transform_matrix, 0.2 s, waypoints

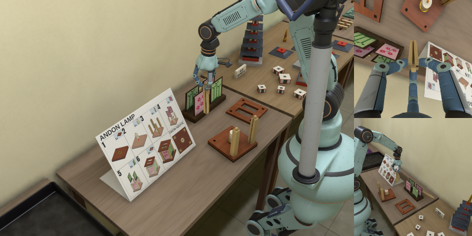R 439 81 269, 2 5 -100, 5 100 5, 20, tips 0 -19 146, 17 11 146, -13 8 145. Base. Camera -303 1080 1104, 52 -57 -63, -75 -66 -2
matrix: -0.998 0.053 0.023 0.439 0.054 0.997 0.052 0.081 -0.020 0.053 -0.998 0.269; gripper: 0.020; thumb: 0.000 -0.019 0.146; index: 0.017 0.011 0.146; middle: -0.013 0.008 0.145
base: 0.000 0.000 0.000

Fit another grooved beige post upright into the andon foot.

matrix: -0.971 -0.239 0.020 0.402 -0.238 0.970 0.058 0.089 -0.033 0.051 -0.998 0.254; gripper: 0.005; thumb: 0.000 -0.013 0.144; index: 0.012 0.004 0.143; middle: -0.011 0.007 0.144
